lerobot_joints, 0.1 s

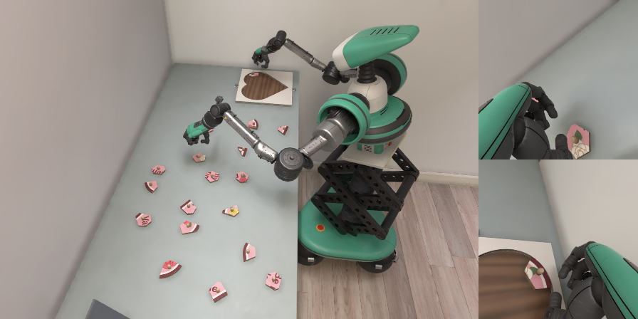R joints 74 15 -30 77 19 -91 30, 711 -156 882, 1 -1 -100, 99 -12 1, 11, tips 18 29 106, 17 66 108, 6 44 74, -10 42 63, -22 40 57. L joints 50 81 -21 95 61 -76 40, 557 528 900, 1 -1 -100, -85 -52 0, 14, tips 17 -27 107, 17 -67 108, 6 -44 74, -10 -40 66, -21 -39 60. Torso joints 140. Base. Camera -264 1344 1942, 42 -57 -70, -80 -60 0
{"right_j1.pos": 74.2, "right_j2.pos": 15.1, "right_j3.pos": -30.3, "right_j4.pos": 77.0, "right_j5.pos": 19.3, "right_j6.pos": -91.0, "right_j7.pos": 29.6, "right_grip.pos": 11, "right_thumb_x.pos": 17.7, "right_thumb_y.pos": 28.7, "right_thumb_z.pos": 106.2, "right_index_x.pos": 17.4, "right_index_y.pos": 65.7, "right_index_z.pos": 108.2, "right_middle_x.pos": 6.3, "right_middle_y.pos": 43.6, "right_middle_z.pos": 73.5, "right_ring_x.pos": -9.6, "right_ring_y.pos": 41.5, "right_ring_z.pos": 63.2, "right_little_x.pos": -21.8, "right_little_y.pos": 40.5, "right_little_z.pos": 57.1, "left_j1.pos": 50.0, "left_j2.pos": 81.1, "left_j3.pos": -20.6, "left_j4.pos": 95.2, "left_j5.pos": 60.9, "left_j6.pos": -75.6, "left_j7.pos": 40.2, "left_grip.pos": 14, "left_thumb_x.pos": 17.1, "left_thumb_y.pos": -26.9, "left_thumb_z.pos": 106.8, "left_index_x.pos": 17.2, "left_index_y.pos": -67.4, "left_index_z.pos": 107.6, "left_middle_x.pos": 6.2, "left_middle_y.pos": -43.5, "left_middle_z.pos": 74.3, "left_ring_x.pos": -9.7, "left_ring_y.pos": -40.3, "left_ring_z.pos": 66.2, "left_little_x.pos": -21.5, "left_little_y.pos": -38.5, "left_little_z.pos": 59.8, "t1.pos": 139.8, "forward.pos": 0.0, "left.pos": 0.0, "turn_left.pos": 0.0}

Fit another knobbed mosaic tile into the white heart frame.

{"right_j1.pos": 73.2, "right_j2.pos": 18.3, "right_j3.pos": -28.8, "right_j4.pos": 79.6, "right_j5.pos": 27.3, "right_j6.pos": -89.1, "right_j7.pos": 20.5, "right_grip.pos": 12, "right_thumb_x.pos": 17.7, "right_thumb_y.pos": 28.6, "right_thumb_z.pos": 106.1, "right_index_x.pos": 17.4, "right_index_y.pos": 65.6, "right_index_z.pos": 108.1, "right_middle_x.pos": 6.3, "right_middle_y.pos": 43.6, "right_middle_z.pos": 74.0, "right_ring_x.pos": -9.6, "right_ring_y.pos": 41.5, "right_ring_z.pos": 64.3, "right_little_x.pos": -21.7, "right_little_y.pos": 40.5, "right_little_z.pos": 57.7, "left_j1.pos": 49.3, "left_j2.pos": 81.7, "left_j3.pos": -20.2, "left_j4.pos": 86.8, "left_j5.pos": 60.2, "left_j6.pos": -72.8, "left_j7.pos": 38.0, "left_grip.pos": 16, "left_thumb_x.pos": 16.7, "left_thumb_y.pos": -25.8, "left_thumb_z.pos": 106.1, "left_index_x.pos": 17.3, "left_index_y.pos": -65.3, "left_index_z.pos": 107.5, "left_middle_x.pos": 6.2, "left_middle_y.pos": -43.6, "left_middle_z.pos": 74.3, "left_ring_x.pos": -10.7, "left_ring_y.pos": -40.3, "left_ring_z.pos": 66.2, "left_little_x.pos": -21.5, "left_little_y.pos": -39.5, "left_little_z.pos": 59.4, "t1.pos": 139.2, "forward.pos": 0.0, "left.pos": 0.2, "turn_left.pos": 0.0}
